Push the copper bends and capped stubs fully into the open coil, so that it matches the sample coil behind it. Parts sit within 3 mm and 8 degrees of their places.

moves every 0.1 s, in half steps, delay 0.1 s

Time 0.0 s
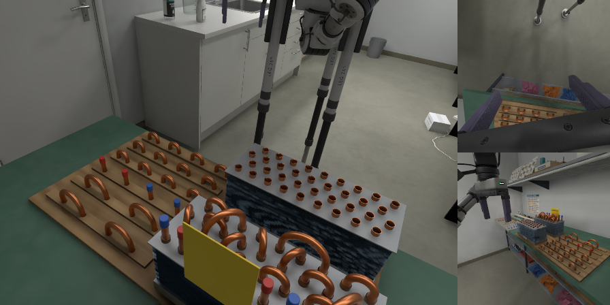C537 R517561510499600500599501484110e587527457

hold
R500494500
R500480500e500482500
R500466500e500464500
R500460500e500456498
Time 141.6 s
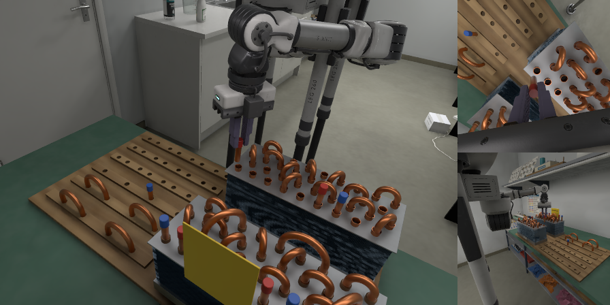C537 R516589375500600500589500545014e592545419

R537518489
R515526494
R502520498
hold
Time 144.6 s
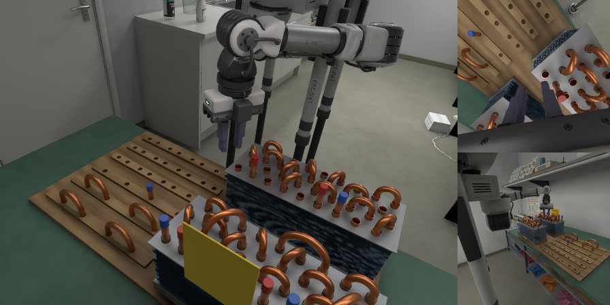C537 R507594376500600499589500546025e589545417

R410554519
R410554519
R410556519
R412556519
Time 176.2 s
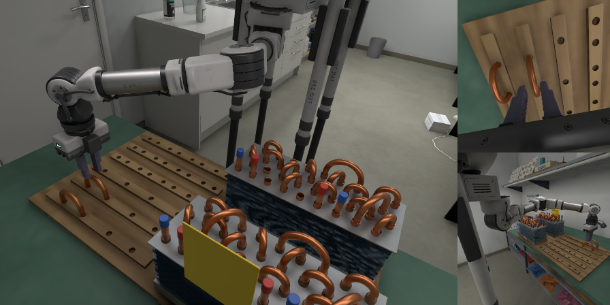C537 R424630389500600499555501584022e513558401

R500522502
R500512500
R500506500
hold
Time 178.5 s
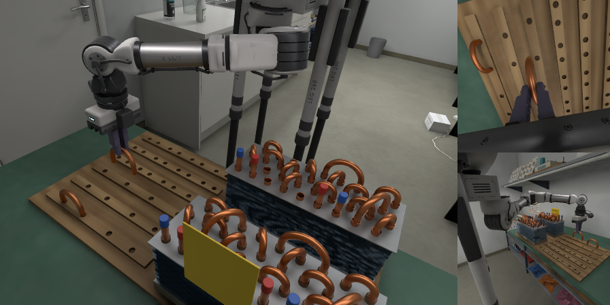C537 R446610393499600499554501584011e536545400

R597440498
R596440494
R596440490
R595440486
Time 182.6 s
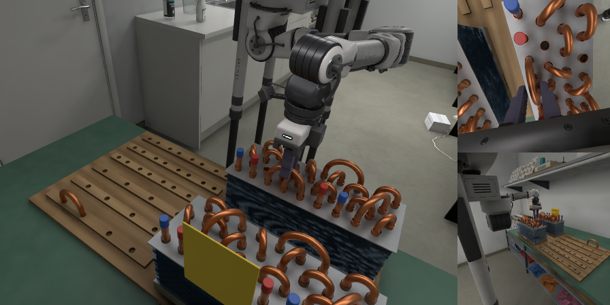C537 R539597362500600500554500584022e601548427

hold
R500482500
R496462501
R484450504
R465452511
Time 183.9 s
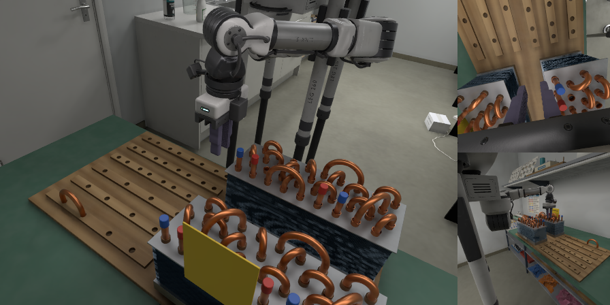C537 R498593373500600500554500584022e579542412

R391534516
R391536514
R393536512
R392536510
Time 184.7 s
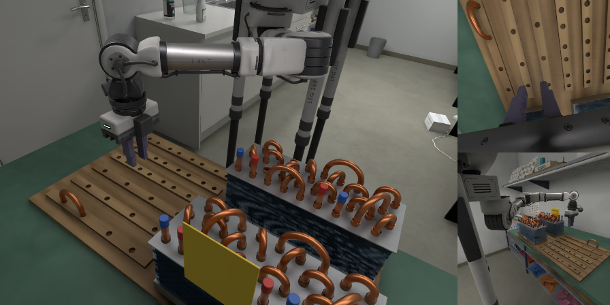C537 R455607377500600500554500584022e546548400

R393536497
R392536495
R392538492
R396540491
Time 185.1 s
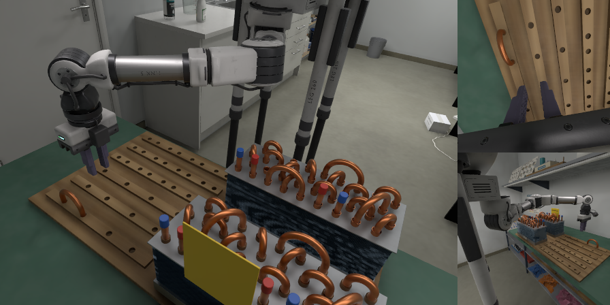C537 R433614377500600500554500584022e523553399

R410542491
R430540490
R460536492
R485532496
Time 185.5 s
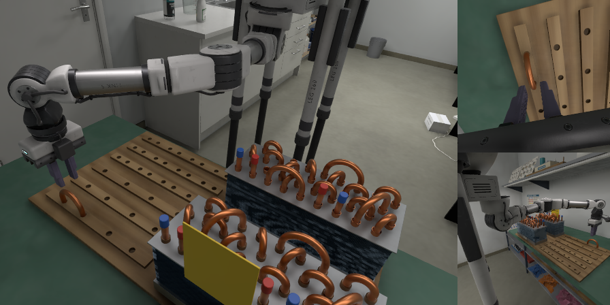C537 R415623375501600500554499584022e502560405

R500520498
hold
hold
hold
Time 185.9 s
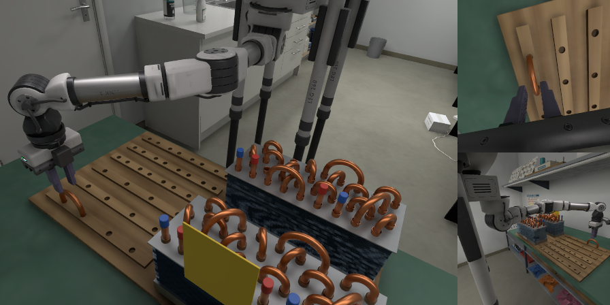C537 R415626375500600500554500584022e500562405

R500512498
R500526498500502500500
R500534500
R500532500
R500522500
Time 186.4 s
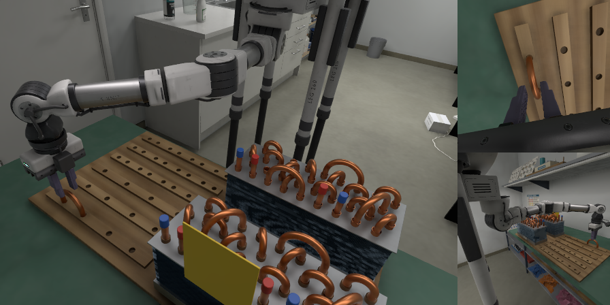C537 R415631375500600500555500584022e500564405

R500512500
hold
R500502500
R500500500500500500478
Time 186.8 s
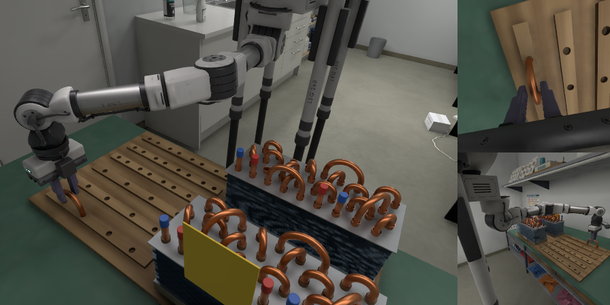C537 R415634375500600500555500584022e499566405

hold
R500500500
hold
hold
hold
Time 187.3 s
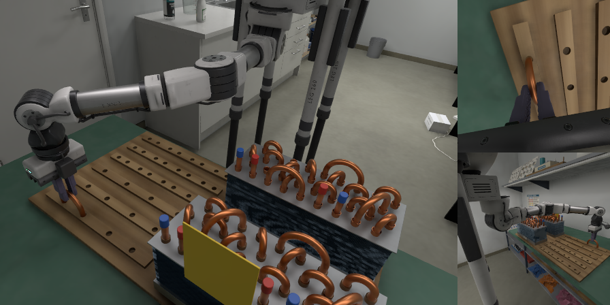C537 R415634375500600500555500584011e499566405

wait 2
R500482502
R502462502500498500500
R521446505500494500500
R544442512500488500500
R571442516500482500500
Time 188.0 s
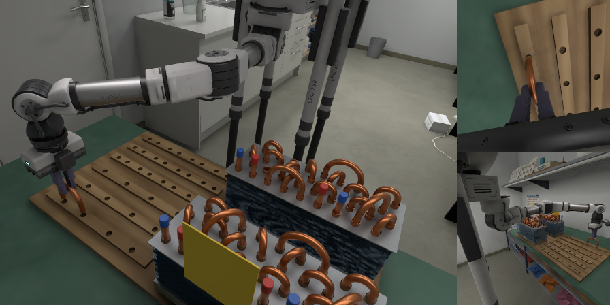C537 R418626375500600499552501585011e505560403

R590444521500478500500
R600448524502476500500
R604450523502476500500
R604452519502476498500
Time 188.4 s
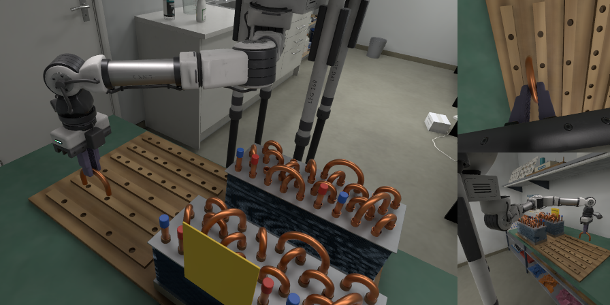C537 R433616379499600499540501591012e522553399

R606452517502476498500
R605452515502476500500
R605452515502476500500
R605450513502476498500
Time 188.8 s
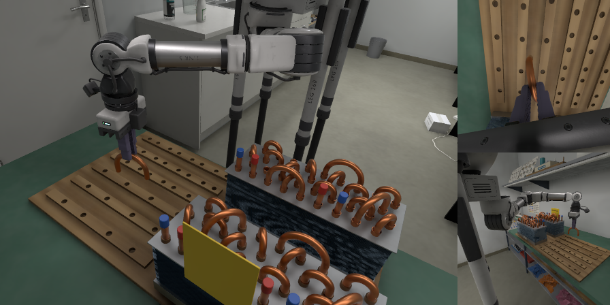C537 R455606383499600499524501597011e544546400

R604452509502476498500
R606452507502476500500
R606452505500476500500
R606450503500476500500
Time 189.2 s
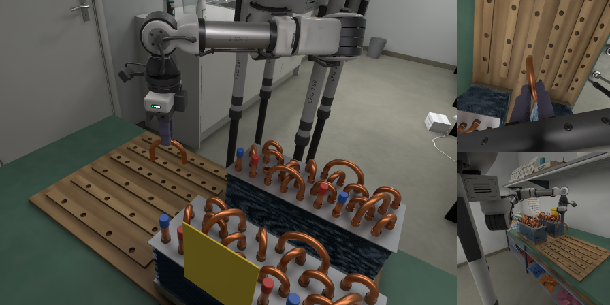C537 R477596385500600499507501600011e565539406

R605452501502476498500
R607452499502476498500
R607454497500476500500
R608456494500476500500
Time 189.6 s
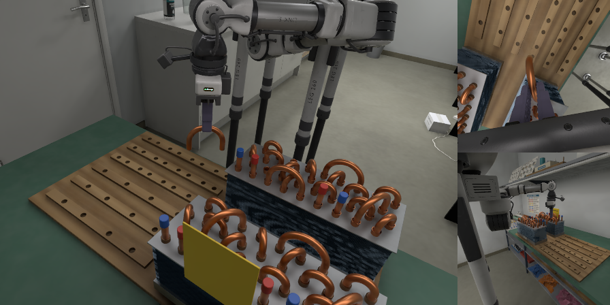C537 R499586386500600499490501599011e583534417

R608462490500476500500
R609472488502476500500
R609484488502476500500
R599504488500478498500
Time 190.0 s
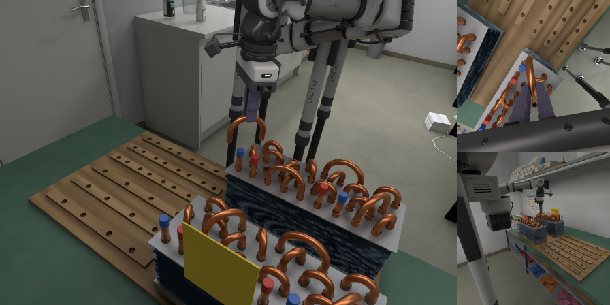C537 R521578384499600499473501596011e598532431

R581526488500480498500
R555550490500482500500
R531564493500484500500
R514556498500490500500
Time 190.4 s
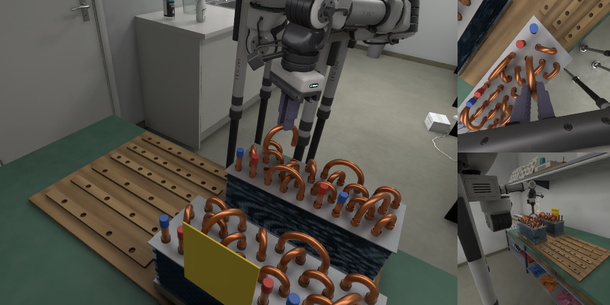C537 R539583382500600499459500591011e607536440

R502540500
R500520500
hold
hold
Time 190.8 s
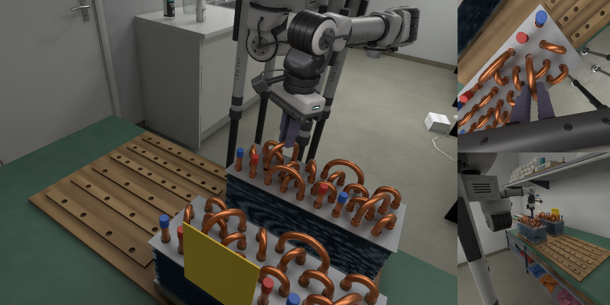C537 R540592381500600500455500589011e609540440

hold
R500506498500498498500
R500514498
R500518498
R500518500
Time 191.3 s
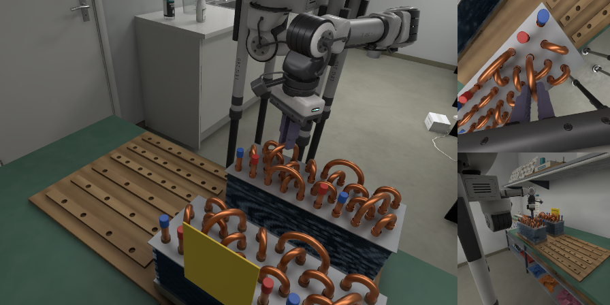C537 R540593381501600499454501589011e609540440

R500516500
R500516500
hold
hold
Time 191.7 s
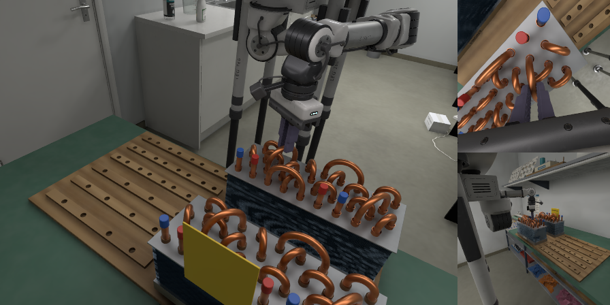C537 R540595381501600499454501589011e609541440

R500508498
R500500500
R500492500
R500484500
R500486500
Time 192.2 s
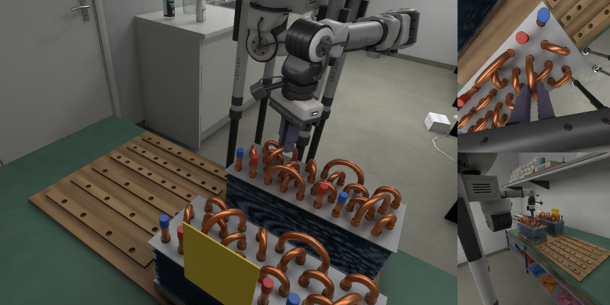C537 R540594381500600499454501589011e609541440

R500494500
hold
hold
R500504500
R500508500500502502500
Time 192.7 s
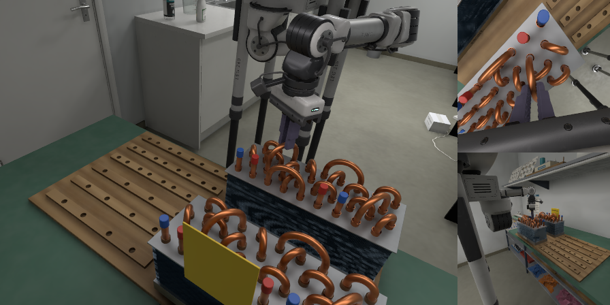C537 R540592381501600499454501589011e609540440

R500510500
R500510500
R500510500
R500508500
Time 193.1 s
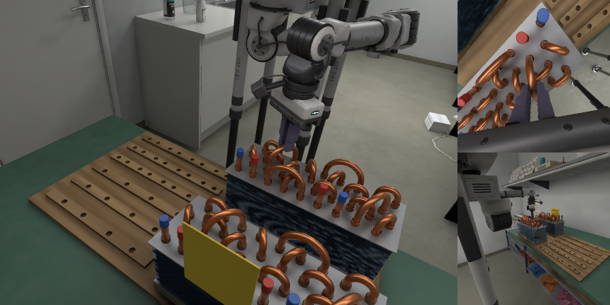C537 R540595381500600500455500589011e609541440

hold
hold
R500504500500500500511
R500500500
hold
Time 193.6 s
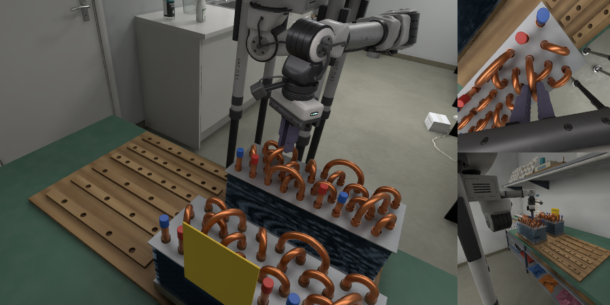C537 R540595381500600499455501589011e609541440

hold
hold
hold
hold
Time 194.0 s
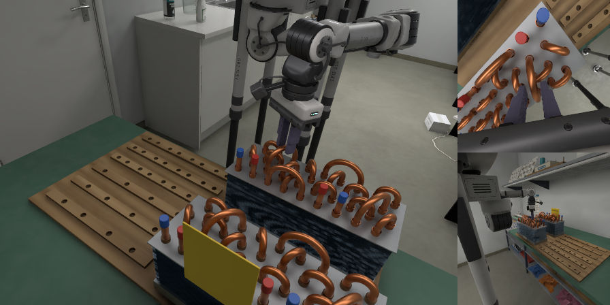C537 R540595381500600499455501589022e609541440

R500486500
R498470502
R493462509
R481462521500500500540
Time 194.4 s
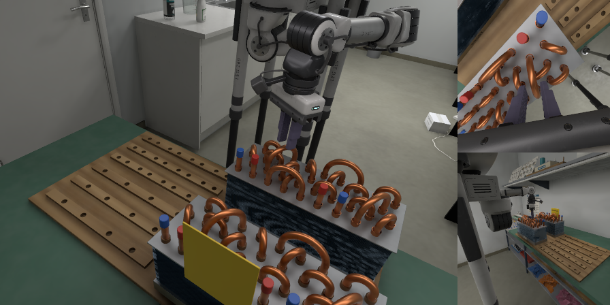C537 R540591382500600499455501589022e609540440

R463468540500500500540
R448474556500500500540
R441478565500500500540
R441482565502500500540
